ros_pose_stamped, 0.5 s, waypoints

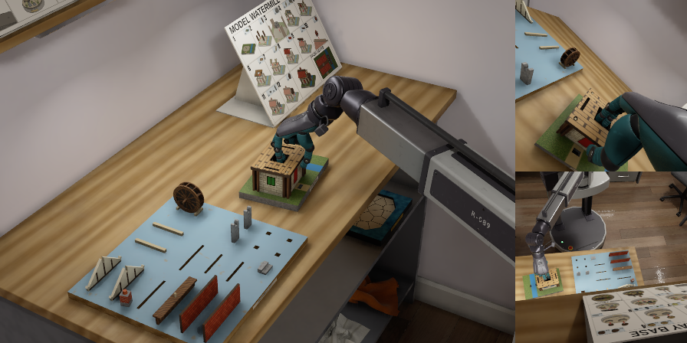R 638 -473 941, 0 -2 -100, 98 -19 1, 41, tips 15 20 122, 24 75 123, 6 75 123, -8 31 77, -18 32 68. Base. Camera 336 1049 1954, 20 -80 -56, -97 -24 -2
pose: {position: {x: 0.6383, y: -0.4730, z: 0.9413}, orientation: {x: 0.771, y: 0.636, z: -0.005, w: 0.009}}
gripper: {position: 0.0407}
thumb: {thumb_x: 0.0146, thumb_y: 0.0196, thumb_z: 0.1225}
index: {index_x: 0.0240, index_y: 0.0754, index_z: 0.1235}
middle: {middle_x: 0.0062, middle_y: 0.0751, middle_z: 0.1232}
ring: {ring_x: -0.0084, ring_y: 0.0306, ring_z: 0.0769}
little: {little_x: -0.0176, little_y: 0.0316, little_z: 0.0680}
base: {forward: 0.0000, left: 0.0000, turn_left: 0.000}

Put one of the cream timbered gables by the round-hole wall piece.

pose: {position: {x: 0.6385, y: -0.4727, z: 0.9517}, orientation: {x: 0.772, y: 0.636, z: -0.005, w: 0.010}}
thumb: {thumb_x: 0.0145, thumb_y: 0.0197, thumb_z: 0.1225}
index: {index_x: 0.0239, index_y: 0.0760, index_z: 0.1234}
middle: {middle_x: 0.0062, middle_y: 0.0749, middle_z: 0.1231}
ring: {ring_x: -0.0092, ring_y: 0.0316, ring_z: 0.0781}
little: {little_x: -0.0178, little_y: 0.0328, little_z: 0.0712}
base: {forward: -0.0001, left: -0.0002, turn_left: 0.000}
